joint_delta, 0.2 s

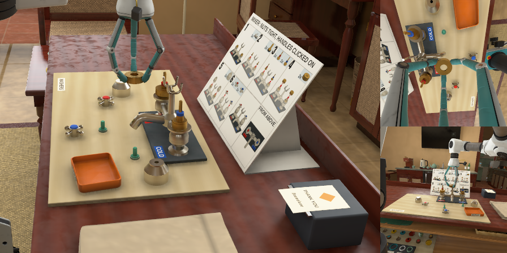R joints 57 47 -54 84 -113 97 69, 565 -274 177, 0 0 -100, -75 66 0, 40, tips 0 -26 199, 23 13 199, -23 14 199. Torso joints 434. Base. Camera 298 -1375 626, 31 83 -45, 94 -33 6

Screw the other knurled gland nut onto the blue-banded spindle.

R545502496407507501301485t500513497i484491495m517488494 B500500500
